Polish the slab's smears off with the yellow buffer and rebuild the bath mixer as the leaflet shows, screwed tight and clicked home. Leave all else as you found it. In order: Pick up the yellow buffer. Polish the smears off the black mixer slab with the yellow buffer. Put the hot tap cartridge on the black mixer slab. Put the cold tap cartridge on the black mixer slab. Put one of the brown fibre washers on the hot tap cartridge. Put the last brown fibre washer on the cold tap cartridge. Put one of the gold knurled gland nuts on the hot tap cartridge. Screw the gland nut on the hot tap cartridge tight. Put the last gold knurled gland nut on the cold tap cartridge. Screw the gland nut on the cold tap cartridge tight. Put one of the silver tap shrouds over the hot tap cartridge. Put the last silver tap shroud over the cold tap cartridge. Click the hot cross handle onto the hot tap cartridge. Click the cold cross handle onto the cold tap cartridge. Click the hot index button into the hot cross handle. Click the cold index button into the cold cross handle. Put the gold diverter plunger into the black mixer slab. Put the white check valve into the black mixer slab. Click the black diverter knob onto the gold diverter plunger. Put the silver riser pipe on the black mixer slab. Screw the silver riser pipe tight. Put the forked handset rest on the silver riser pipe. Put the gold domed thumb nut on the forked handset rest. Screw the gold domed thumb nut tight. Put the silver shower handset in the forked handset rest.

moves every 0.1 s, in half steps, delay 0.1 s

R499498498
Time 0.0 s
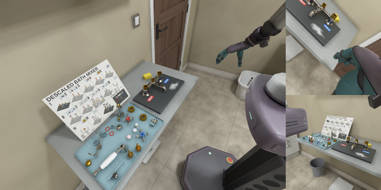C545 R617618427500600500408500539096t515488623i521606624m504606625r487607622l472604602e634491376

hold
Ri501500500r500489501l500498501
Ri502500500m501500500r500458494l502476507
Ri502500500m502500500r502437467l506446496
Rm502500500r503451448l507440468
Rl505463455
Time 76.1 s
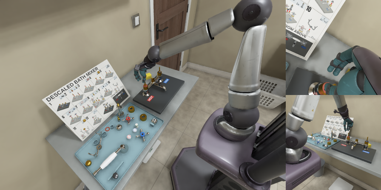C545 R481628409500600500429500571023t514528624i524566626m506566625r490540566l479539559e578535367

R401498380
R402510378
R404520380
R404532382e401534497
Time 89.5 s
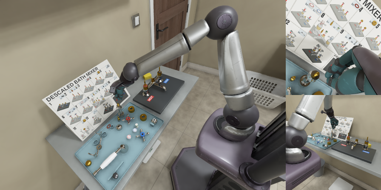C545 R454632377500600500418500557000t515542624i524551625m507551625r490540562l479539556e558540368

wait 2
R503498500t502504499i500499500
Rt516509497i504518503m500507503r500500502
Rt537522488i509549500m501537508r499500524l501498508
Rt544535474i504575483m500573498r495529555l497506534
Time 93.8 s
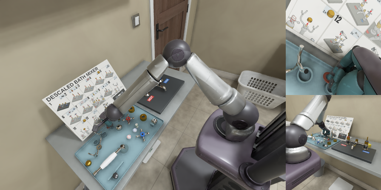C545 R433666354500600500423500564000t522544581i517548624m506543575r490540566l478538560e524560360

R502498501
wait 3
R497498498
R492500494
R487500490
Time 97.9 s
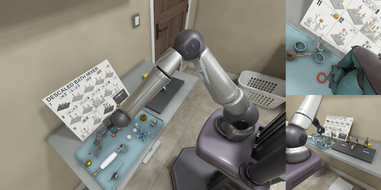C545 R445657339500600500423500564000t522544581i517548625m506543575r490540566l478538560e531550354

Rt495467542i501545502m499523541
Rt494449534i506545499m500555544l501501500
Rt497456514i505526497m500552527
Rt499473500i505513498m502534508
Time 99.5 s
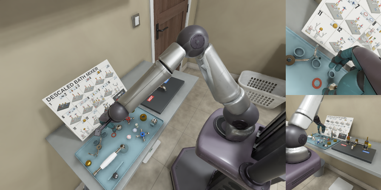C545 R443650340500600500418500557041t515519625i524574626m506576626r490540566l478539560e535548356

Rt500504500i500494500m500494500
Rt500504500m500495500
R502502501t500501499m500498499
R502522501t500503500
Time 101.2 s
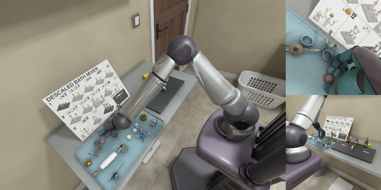C545 R443666340500600500418500557018t515530625i524561626m506563626r490540566l478539560e527555356

Ri500494500m500494500
Rt500507499i500494499m500494499
Rt500505499m500497499
Rt501509497i499498499m500496498r500500499l501500499
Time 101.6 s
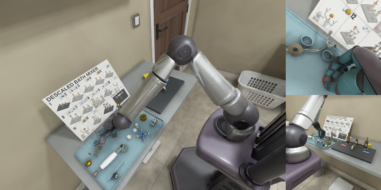C545 R443666340500600500418500557010t515532626i524554625m506559627r490540566l478539560e527555356

Rt501512496i499497498m500495497r500500497l501500497
Ri499497499
R503500502r500500497l501500497
R503494502r500500497l501500497
R503488502
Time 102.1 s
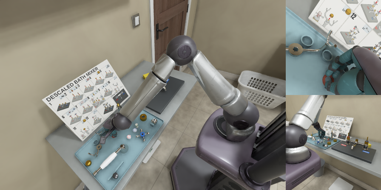C545 R443666340500600500418500557010t515533625i524555626m506560626r490540563l479539557e527555356

R503478502r500500497l500500498
R504460501
R504434501r500501498l500501498
R513412515
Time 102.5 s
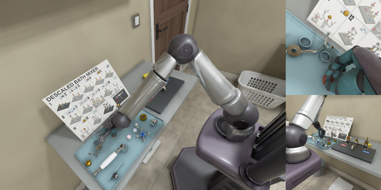C545 R443663340500600500418500557010t514533625i524555626m506561626r490540560l479539554e528554356

R530402546e574450522
R553408582r500501499l500501499e594444532
R572424609e604446535
R581440624
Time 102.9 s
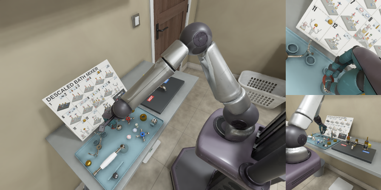C545 R447648347500600500418500557010t514533625i524555626m506561626r490541559l479541553e539546358

R585450629r499501499
R585454632
R587456633
R587458633e596480519
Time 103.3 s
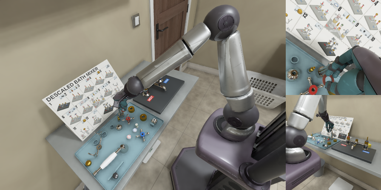C545 R460639368500600500418500557010t514533625i524555626m506561626r490542558l478541552e558537362

R588460634e593488524
R588462634
R587464636
R587468636
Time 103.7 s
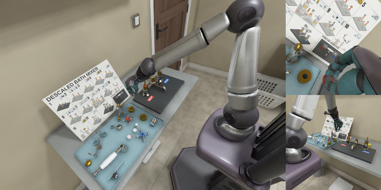C545 R474632390500600500418500557010t514533625i524555626m506561626r489542557l478541552e574535365

R589472637e583520549
R590476638
R590478638
R590480638
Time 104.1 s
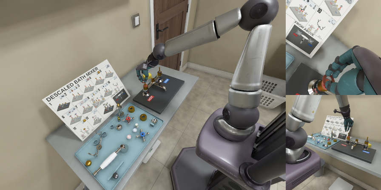C545 R489627414500600500418500557010t514533625i524555626m506561626r489542557l478541552e588537372

R589482637e575548560
R589484637e572554561
R588486634e566558559
R577496616e552554550
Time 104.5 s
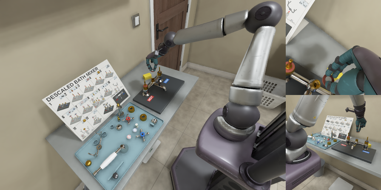C545 R503624437500600500418500557010t514533625i524555626m506561626r489542557l478541552e601544382

R556520581
R531534545
R512528517
hold
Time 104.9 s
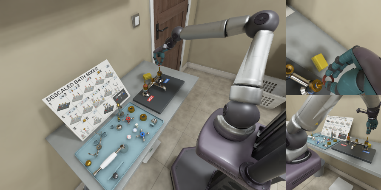C545 R514626453500600499418500557010t514533625i524555626m506561626r489542557l478541552e608552390

hold
hold
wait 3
R498498496
hold
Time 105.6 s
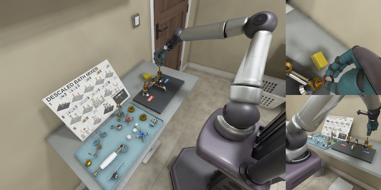C545 R514628454500600500418500557010t514533625i524555626m506561626r489542557l478541552e608553391

hold
hold
R500510497499500502500
R500520497498500503500
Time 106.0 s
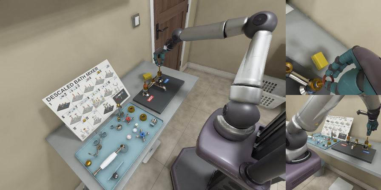C545 R514628454500600500418500557010t514533625i524555626m506561626r489542557l478541552e607553391

R501528498
R501526498
R501530498
R501536498
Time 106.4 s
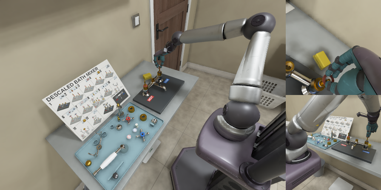C545 R514633454499600499418500557010t514533625i524555626m506561626r489542557l478541552e608554392

R501540498
R502538497
R501530498
R501522498
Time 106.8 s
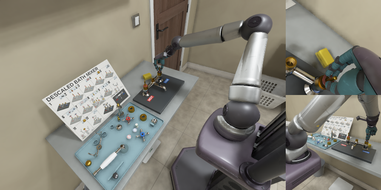C545 R514639454499600499418500557010t514533625i524555626m506561626r489542557l478541552e607556394

hold
R500506497
hold
hold
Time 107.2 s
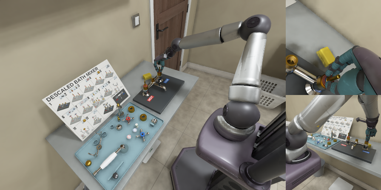C545 R514642454499600499418500557010t514533625i524555626m506561626r489542557l478541552e606557395

R501498498t502510498i499498499
Rt502504498i500502499m500498498r500499504l501498502
Rt501498499i500507500m500502499l500499503
R500498497t501496499i500508500m500504499r500499507l501498506
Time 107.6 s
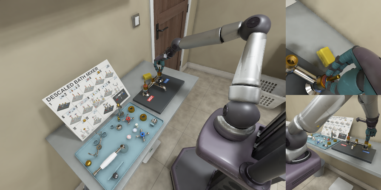C545 R514641454499600499418500557011t514533625i524556625m506561626r490541559l479540553e606557395

Rt501496500i500507500m500504500l500499505
Rm500502500r500500504
hold
Rl501500501
R499484494t500488500i500512500m500512500
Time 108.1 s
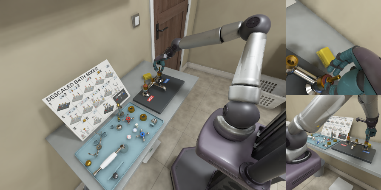C545 R514641454499600499418500557021t515529624i524564625m506564625r490541566l478539559e606557394

R496458489t500484500i500516500m500516500
R480448467500494500500e501484483
R454460432500484500500i500506500e491484485
R430484400500476500500e477484490
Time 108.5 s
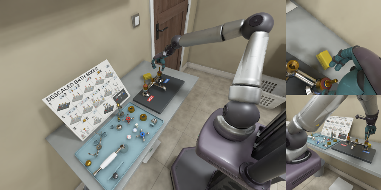C545 R512636451499600499417500556050t515514624i524580625m506580625r490541566l479539560e606555393

R418498383501474498500e462480491
R414504375501474498500
R416506374500474500500
R416504374500474500500
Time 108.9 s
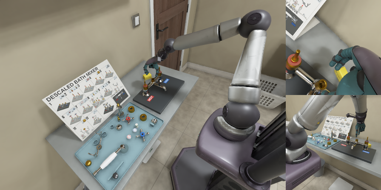C545 R498635432500600499410500543053t515513624i524580625m506580625r490541566l479539560e601551391

R416506377500474500500
R416506377500474500500e437490497
R416506377500474500500e434494497
R416506377502474501500e430498496
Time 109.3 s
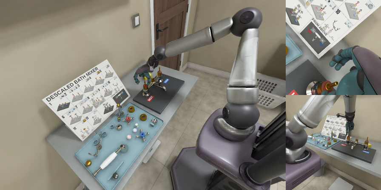C545 R484636411500600499404500528053t515513624i524580625m506580625r490541566l479539560e591548389

R416504377502474501500
R423516384502474501500
R432534399500478500500
R451554426500484500500
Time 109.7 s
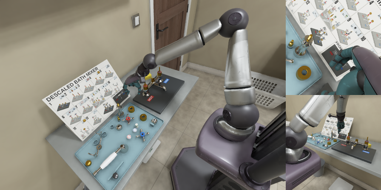C545 R470638391500600500401500513053t515513624i524580625m506580625r490541566l479539560e579548388

R473564459
R491554483
R501532496
hold
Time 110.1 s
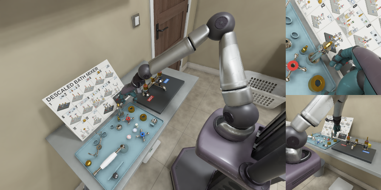C545 R465648384500600500400500508053t515513624i524580625m506580625r490541566l479539560e568550387

R503502500
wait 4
R503500502
hold
hold
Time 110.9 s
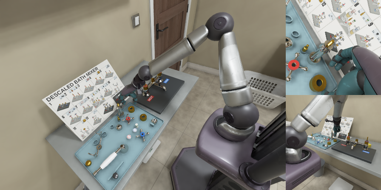C545 R465649384500600500400500508053t515513624i524580625m506580625r490541566l479539560e567550387

hold
hold
R503524500
R503550500
R503572500
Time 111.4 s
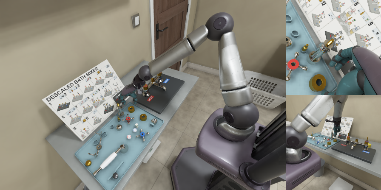C545 R465650384500600500400500508053t515513624i524580625m506580625r490541566l479539560e567550387

R503574500
R503560500
R503544500
hold
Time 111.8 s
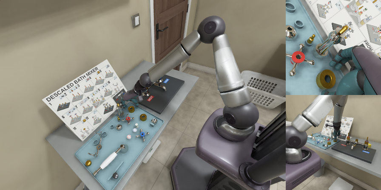C545 R465662384500600500400500508053t515513624i524580625m506580625r490541566l479539560e560552387

R503510500
hold
hold
hold
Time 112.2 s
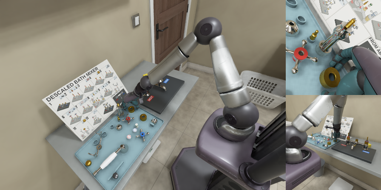C545 R465665384500600500400500508053t515513624i524580625m506580625r490541566l479539560e557553386

R501498498t500506500i500495500m500495500
hold
Ri500495500m500495500
Rt500504500i500495500m500495500
Rt500504500i500495500m500495500
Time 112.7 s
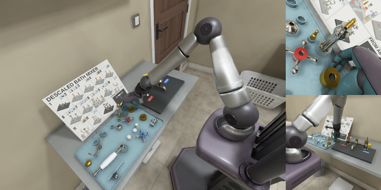C545 R465665384500600500400500508043t515518624i524575625m506575625r490541566l479539560e557552386

Ri500495500m500495500
Rt500501500i499500500m500499500
Rt501511498i499496499m500496498r500500499l500501499
Rt502522495i499491498m500491497r500500497l501500497
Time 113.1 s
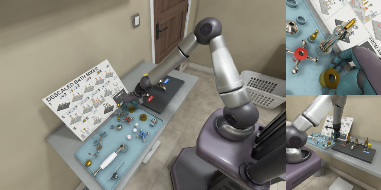C545 R465665384500600500400500508038t515519625i524572625m506572626r490541566l479539560e557552386

Rt502529492i499487497m500487496l501500497
R503494502500498500500t502527492i499487497r500500497l501500497
R511472511500492500500t502528491i498485496m499485495r500500497l501500497e549522548
R520442526500482500500t502524493i498487497m499486496e591540578
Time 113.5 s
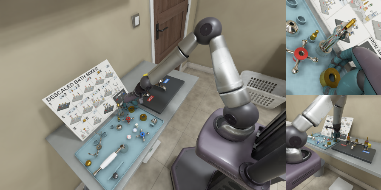C545 R465665384500600500400500508034t515522624i524571625m507572625r490541563l479539557e557553386

R533404543500472500500t501519496i499489498m499489497r500500497l500500498e627558594
R541376555499464502500t501520495m500488497l500500498e638568587
R546360558499458502500t502524493i499487497m500487496r500501497e629570572
R549358564499454502500t502527491m500486495r500501497l500501498e604568555
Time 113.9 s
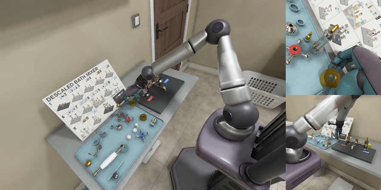C545 R469652390501600500400501495034t515522624i524571625m506571625r490540560l479539554e575560399

R556370574500448500500t502529491i498486496e580572547
R565388586500440500500t502528491r500501498l500501499
R575414596498430499500l500501499
R576442597498428499500
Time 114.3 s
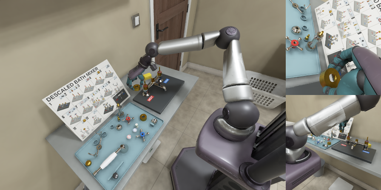C545 R478630402500600501406500467034t515522624i524570625m507571625r490541557l478540552e591572408

R559484574498444499500
R537518544498466499500
R517528518
hold
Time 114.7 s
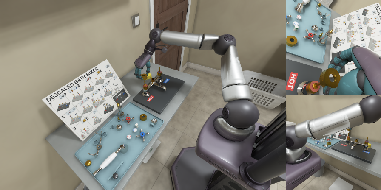C545 R488625416499600500422499437034t515522624i524570625m507571625r490542556l478541551e592582412

hold
hold
Rt504528492r500501500l500501500
hold
